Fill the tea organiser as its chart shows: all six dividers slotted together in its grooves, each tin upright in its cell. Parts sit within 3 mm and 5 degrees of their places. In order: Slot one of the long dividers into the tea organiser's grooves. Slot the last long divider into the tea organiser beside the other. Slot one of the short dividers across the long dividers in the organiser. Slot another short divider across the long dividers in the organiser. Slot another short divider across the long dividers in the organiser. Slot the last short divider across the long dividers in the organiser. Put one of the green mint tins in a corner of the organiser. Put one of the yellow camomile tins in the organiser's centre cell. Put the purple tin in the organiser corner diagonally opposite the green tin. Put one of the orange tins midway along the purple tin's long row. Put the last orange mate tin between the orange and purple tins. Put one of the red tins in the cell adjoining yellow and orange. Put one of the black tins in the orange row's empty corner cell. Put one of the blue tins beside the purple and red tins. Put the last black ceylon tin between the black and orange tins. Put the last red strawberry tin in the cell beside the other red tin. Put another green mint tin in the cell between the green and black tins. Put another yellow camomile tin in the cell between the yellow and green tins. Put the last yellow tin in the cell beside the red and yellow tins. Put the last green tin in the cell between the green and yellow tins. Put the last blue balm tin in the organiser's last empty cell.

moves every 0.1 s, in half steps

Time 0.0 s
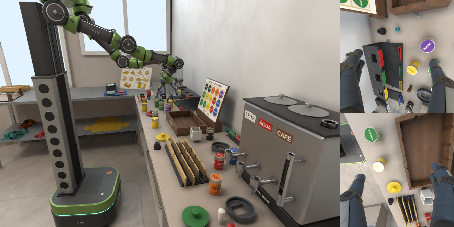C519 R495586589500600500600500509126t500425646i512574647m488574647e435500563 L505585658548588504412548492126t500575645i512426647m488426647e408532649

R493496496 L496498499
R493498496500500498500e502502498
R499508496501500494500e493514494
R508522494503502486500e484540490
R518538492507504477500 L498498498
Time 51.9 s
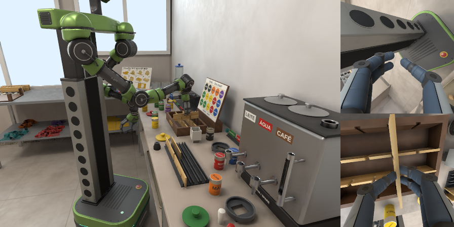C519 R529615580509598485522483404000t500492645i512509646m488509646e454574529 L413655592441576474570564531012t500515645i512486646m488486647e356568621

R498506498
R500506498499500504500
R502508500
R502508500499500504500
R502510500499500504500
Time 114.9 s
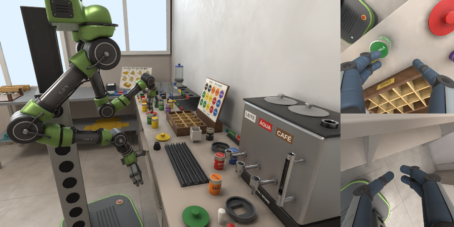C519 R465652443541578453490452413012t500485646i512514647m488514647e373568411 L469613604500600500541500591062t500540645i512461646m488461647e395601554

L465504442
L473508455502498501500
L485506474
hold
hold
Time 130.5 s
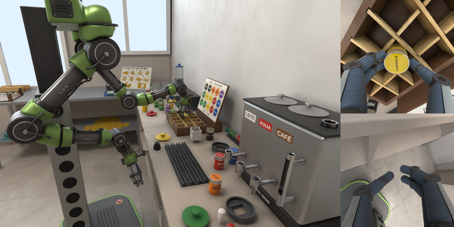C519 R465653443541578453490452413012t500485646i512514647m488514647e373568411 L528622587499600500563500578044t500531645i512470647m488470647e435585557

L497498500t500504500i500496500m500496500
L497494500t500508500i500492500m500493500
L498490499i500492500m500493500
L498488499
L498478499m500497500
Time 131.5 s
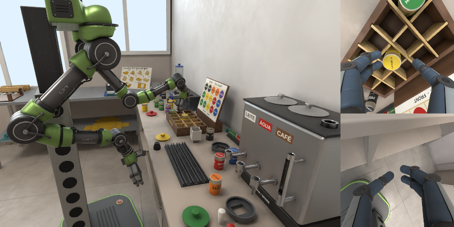C519 R465653443541578453490452413012t500485646i512514647m488514647e373568411 L524612595499600500562500578061t500539645i512461647m488462647e435585560

L446492614500490500500
L442498619500488500500
L441498621500486500500
L441498618500484500500
L442498619500484500500
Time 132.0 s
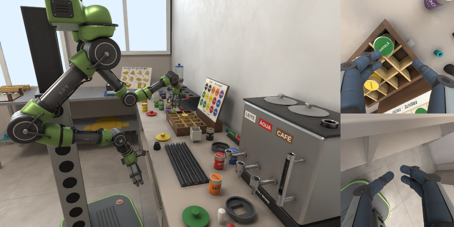C519 R465652443541578453490452413012t500485646i512514647m488514647e373568411 L512612621499600500554501584061t500539645i512461647m488462647e431585570

L442500619500484500500
L442500619500486500500
L442498616501486498500
L445498611501486498500
L450500602500486500500
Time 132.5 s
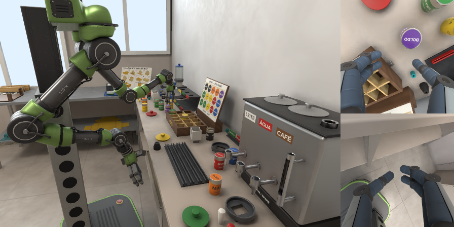C519 R465652443541578453490452413012t500485646i512514647m488514647e373568411 L500612646500600499544501590061t500539645i512461647m488462647e427583580

L460508578500490500500
L472516551502494501500
L487514525
L494506508503498500500
L497500500
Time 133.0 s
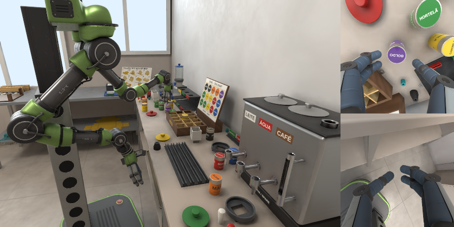C519 R465652443541578453490452413012t500485646i512514647m488514647e373568411 L496614655500600500541501591061t500539645i512461647m488462647e426582585

hold
L498498499500500500500
L498500499
L501510498
L501520498
L501532498
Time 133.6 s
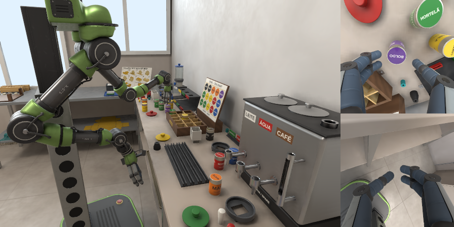C519 R465652443541578453490452413012t500485646i512514647m488514647e373568411 L496616655499600500541501591061t500539645i512461647m488462647e426582585

L500538497
L500538497
L498530499501500498500
L498518499
hold
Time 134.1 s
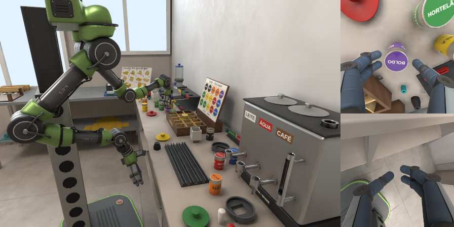C519 R465652443541578453490452413012t500485646i512514647m488514647e373568411 L496623655500600500541500591061t500539645i512461647m488462647e425583584

hold
hold
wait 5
L500500497t500492501i500508500m500508500
L500502497t500488501i500512500m500512500
Lt500488500i500512500m500512500
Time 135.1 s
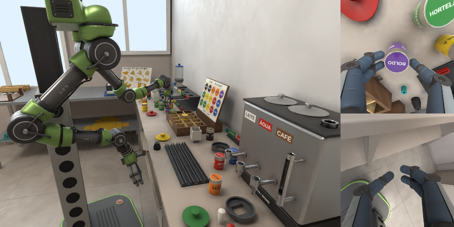C519 R465652443541578453490452413012t500485646i512514647m488514647e373568411 L496624655500600500541500591044t500531646i512469647m488470647e425584584

L498502499t500498499i500502499m500502499
Lt500494498i500504499m500504499
L500496500t500488497i500508498m500508498
L500480500t500485495i500511497m500511497
L498462499t500486496m500511497
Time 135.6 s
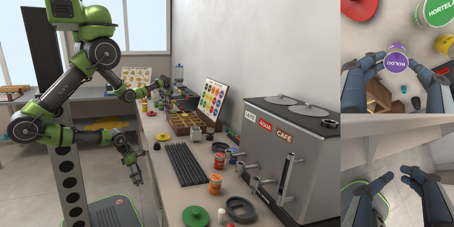C519 R465652443541578453490452413012t500485646i512514647m488514647e373568411 L497623655500600500541500591040t500528645i512470646m488471646e425583584

L498434499t500486496i500513497m500513497
L499412494500502500500
L511398478500504500500
L524398453500508500500
L540418425500512500500
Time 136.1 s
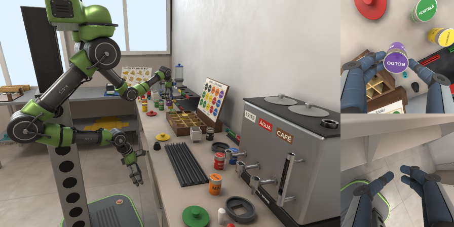C519 R465652443541578453490452413012t500485646i512514647m488514647e373568411 L499604650500600500543500590040t500528645i512470646m488471646e428581585

L553442405500514500500
L559466392499516502500
L561482386499518502500
L563490385500518500500
L564492383498518499500
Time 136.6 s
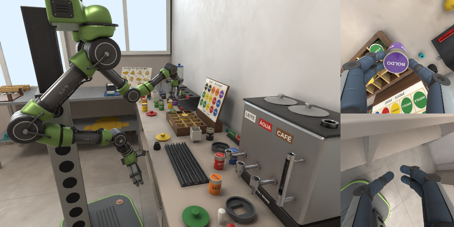C519 R465652443541578453490452413012t500485646i512514647m488514647e373568411 L512598627500600500554500584040t500528645i512470646m488471646e434581577

L563492385498518499500
L563492385500518500500
L563492385500518500500
L563492385500518500500
L563492385498520499500
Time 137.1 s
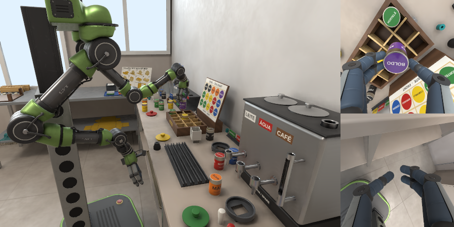C519 R465652443541578453490452413012t500485646i512514647m488514647e373568411 L526597602500600500565500576040t500528645i512470646m488471646e440579567

L563492385498518499500
L561492386498518499500
L561492386500518500500
L561492386500518500500
L561492386498518499500
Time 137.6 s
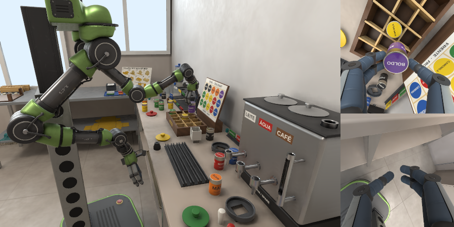C519 R465653443541578453490452413012t500485646i512514647m488514647e373568411 L541596577499600500575500566040t500528645i512470646m488471646e448574557

L559496392498518499500
L551504404498516499500
L537516430501512498500
L521526458
L509522482
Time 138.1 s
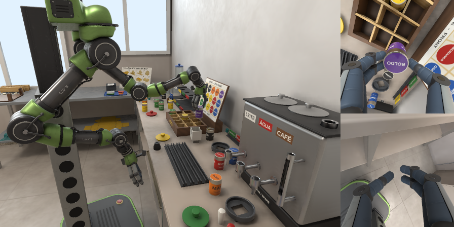C519 R465653443541578453490452413012t500485646i512514647m488514647e373568411 L550599560500600501581500559040t500528645i512470646m488471646e454569549

L501512496498502499500
L497502500
L496498502498500499500
L497498500
hold
L497500500
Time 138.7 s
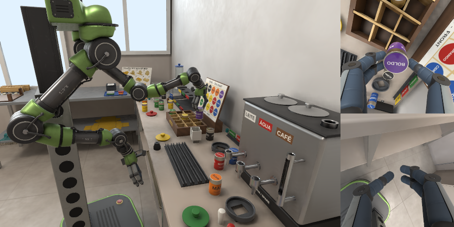C519 R465653443541578453490452413012t500485646i512514647m488514647e373568411 L550600560500600500581500558040t500528645i512470646m488471646e453569549

L499512502499500502500
L499528504498500503500
L499546504
L499562504
L499570502
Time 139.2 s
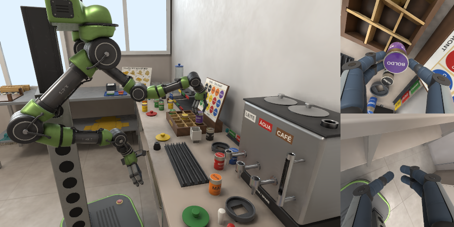C519 R465653443541578453490452413012t500485646i512514647m488514647e373568411 L550609560498600499581502558040t500528645i512470646m488471646e453570549

L497572500
L498562499
L497552500
L497536500
L497526500
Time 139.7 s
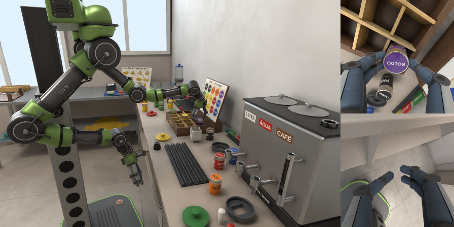C519 R465653443541578453490452413012t500485646i512514647m488514647e373568411 L550621560499600499581502558040t500528645i512470646m488471646e451572549

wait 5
L497500500
L496500502
hold
hold
hold
L499502502t500493499i500507499m500507499
L499504502t500501500i500501500m500501500
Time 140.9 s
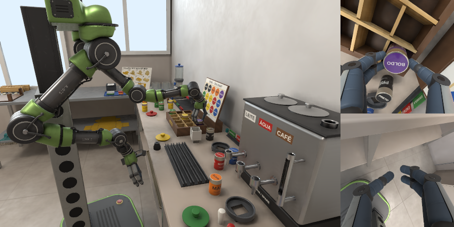C519 R465653443541578453490452413012t500485646i512514647m488514647e373568411 L550622560499600499581502558040t500528645i512470646m488471646e451572549

L497502500t500501500i500499500m500499500
L497500500t500502500i500497500m500497500
L499498502t500503500i500496500m500496500
L499494502t500509500i500492500m500492500
L497490500t500509500i500494500
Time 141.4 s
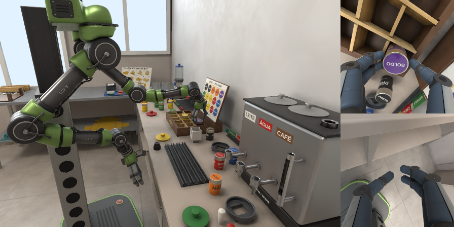C519 R465653443541578453490452413012t500485646i512514647m488514647e373568411 L550622561498600499581502558050t500533645i512465646m488466646e451572549

L497486500
L497478500i500498500
L496466502
L483452520t500501501
L468446541
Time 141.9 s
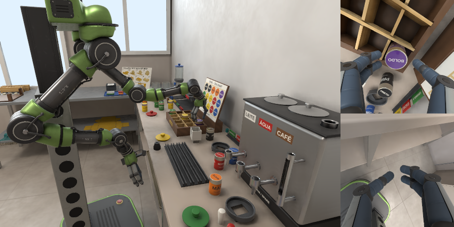C519 R465653443541578453490452413012t500485646i512514647m488514647e373568411 L550617561499600499581502558061t500540645i512461646m488461646e450572549

L446460570500498500500
L429478589500496500500
L419492604500492500500
L415498609500488500500
L417498610502484501500
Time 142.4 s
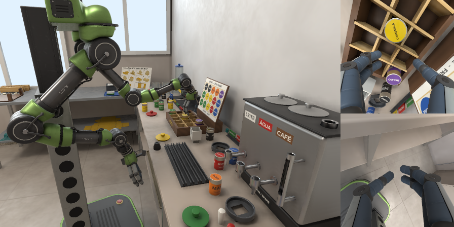C519 R465653443541578453490452413012t500485646i512514647m488514647e373568411 L536612580500600499579501562062t500540646i512461646m488461646e441581557

L418500608502480501500
L418498608502478501500
L416498607500476500500
L416498607500476500500
L416500607500476500500
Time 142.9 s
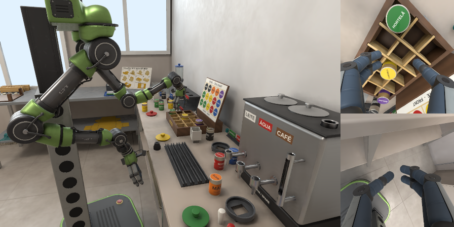C519 R465653443541578453490452413012t500485646i512514647m488514647e373568411 L518611604500600499568501574062t500540646i512461646m488461646e430587565

L416498607502474501500
L416498607502474501500
L416498607502474501500
L416500607502476501500
L416498607502476501500
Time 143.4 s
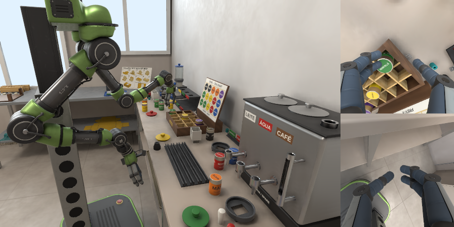C519 R465652443541578453490452413012t500485646i512514647m488514647e373568411 L500612628500600499552501585062t500540646i512461646m488461646e423589572

L419498607502476501500
L419498607500474500500
L419498607500474500500
L416496607503474500500
L416498607503476500500
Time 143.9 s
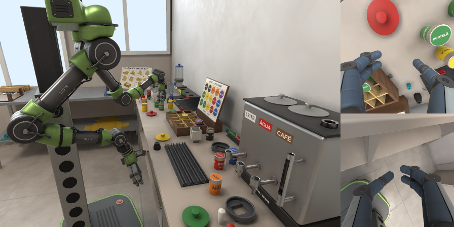C519 R465652443541578453490452413012t500485646i512514647m488514647e373568411 L482611651500600499535501594062t500540646i512461646m488461646e418588581

L416498607502476501500
L417498606502474501500
L417496606502474501500
L417498606503474500500
L417496606503476500500
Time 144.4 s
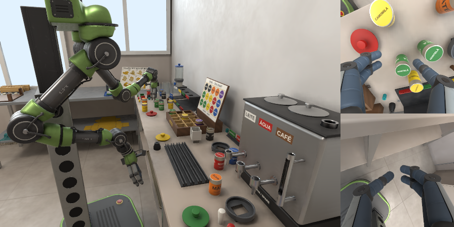C519 R465652443541578453490452413012t500485646i512514647m488514647e373568411 L465611675500600499517501599062t500540646i512461646m488461646e414584592

L417498606502476501500
L417496606502476501500
L417496606500474500500
L423496602503476500500
L430500592503478500500
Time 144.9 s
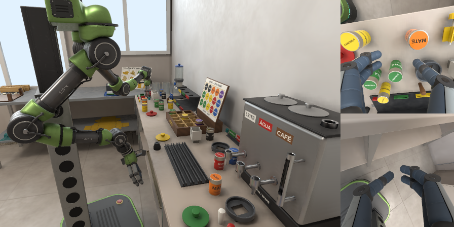C519 R465652443541578453490452413012t500485646i512514647m488514647e373568411 L447611699500600499498501600062t500540646i512461646m488461646e411576606

L445508569503484500500
L462514544503488500500
L479512522
hold
L497498500500500500500
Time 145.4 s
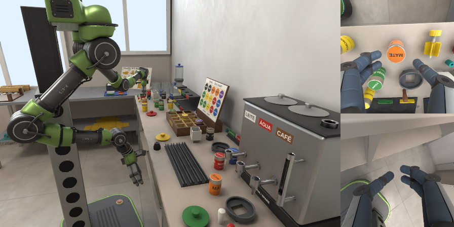C519 R465652443541578453490452413012t500485646i512514647m488514647e373568411 L439614709500600500490500599062t500540646i512461646m488461646e409571612

hold
hold
L501508496
L502520494
L502534494
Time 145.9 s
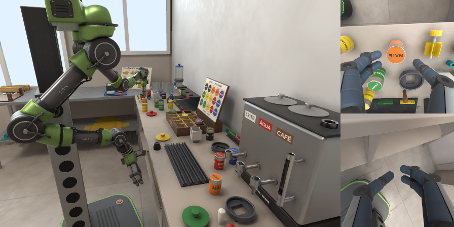C519 R465652443541578453490452413012t500485646i512514647m488514647e373568411 L439616709500600500490500599062t500540646i512461646m488461646e409571612

L501540496
L500538497
L500532497
L500518497
hold
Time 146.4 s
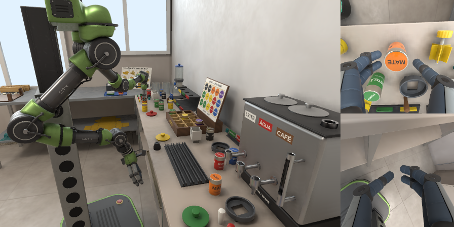C519 R465652443541578453490452413012t500485646i512514647m488514647e373568411 L439623709500600500490500599062t500540646i512461646m488461646e408572611

hold
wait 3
L500496497
L501494496
hold
hold
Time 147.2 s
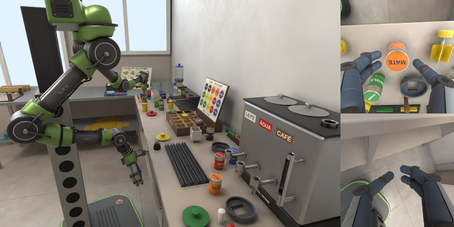C519 R465652443541578453490452413012t500485646i512514647m488514647e373568411 L440623708500600500490500599062t500540646i512461646m488461646e409572611

hold
L500500497t500496500i500504500m500504500
L500502497t500488500i500512500m500512500
Lt500488500i500512500m500512500
L500502497t500488500i500512500m500512500
Lt500496499i500502500m500502500
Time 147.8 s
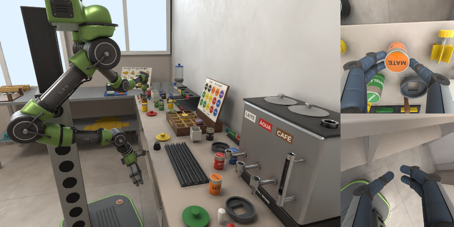C519 R465652443541578453490452413012t500485646i512514647m488514647e373568411 L440624708500600500490500599041t500530646i512471647m488472647e409572611

L498494496t500491497i500506498m500505498
L497480498t500485495i500510497m500509497
L498462499i500512497m500511497
L498434499t500485496i500514497m500513497
L503412492
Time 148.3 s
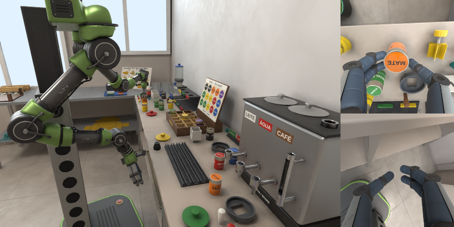C519 R465652443541578453490452413012t500485646i512514647m488514647e373568411 L440617708500600500490500599040t500528645i512471647m488472646e409572611

L518400476500502500500
L535402456500506500500
L557424433500508500500
L573448415500510500500
L581474403500512500500
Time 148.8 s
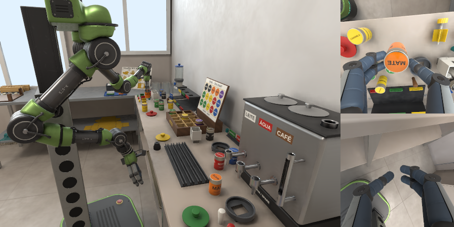C519 R465652443541578453490452413012t500485646i512514647m488514647e373568411 L450600697500600501495499600040t500528645i512471647m488472646e413573608

L583486400500512500500
L583494400500512500500
L585496401499512502500
L585498401497512500500
L586500400498512499500
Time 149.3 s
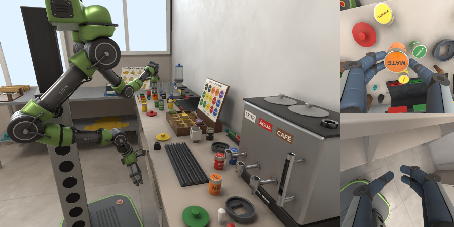C519 R465652443541578453490452413012t500485646i512514647m488514647e373568411 L469600675500600500504500600040t500528645i512471647m488472646e419579597

L583498400500512500500
L583498400500514500500
L583498400500514500500
L585498401498512499500
L583498400498512499500
